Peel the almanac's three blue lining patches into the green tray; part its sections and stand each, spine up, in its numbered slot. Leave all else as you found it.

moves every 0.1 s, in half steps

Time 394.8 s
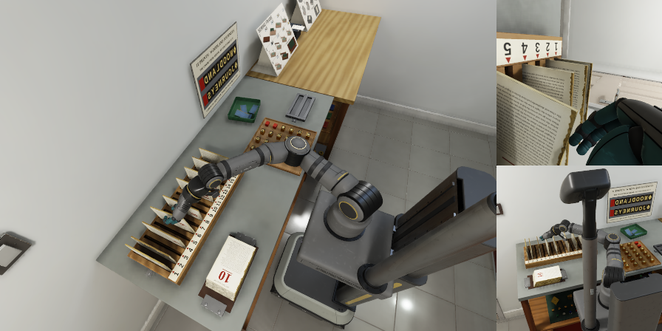C554 R425684336430568523471502404028t514518604i517558605m503558606e534662383

Rt502499501
R502494504t498503501
Rt497504500
hold
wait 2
R495506503495500489500i500501500
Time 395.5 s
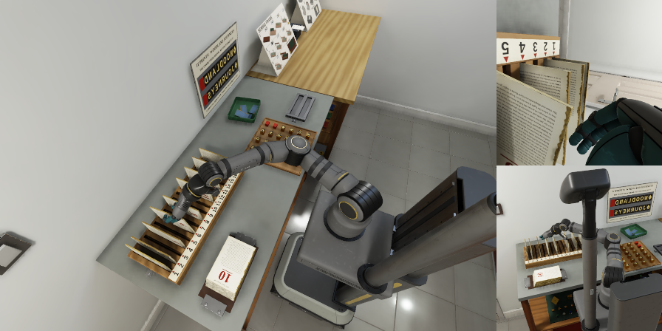C554 R425683336430568523471502404026t513520604i517558605m503559605e534661383

R490512502491500476500t500505500i500498500m500498500
R486516502486498467500t500502500i500499500
R485520501486498465500t500502500m500499500
R489524501488498475500t501507498i500496499m500497499
R494528501t500501500i500501500m500499500
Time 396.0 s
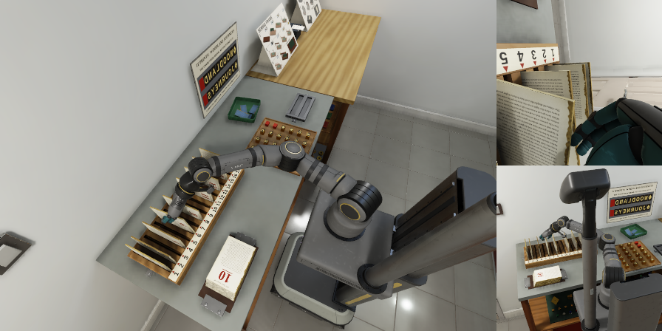C554 R423687336444581517472500404021t513523604i517557605m503557605e528662377

R496522502t500504499i500498500m500498500
Rt500507498i500496499m500497499
Rt500498501i500500501m500500501
Rt500499500i500501500m500499500
R501500502t500502500i500499500m500499500
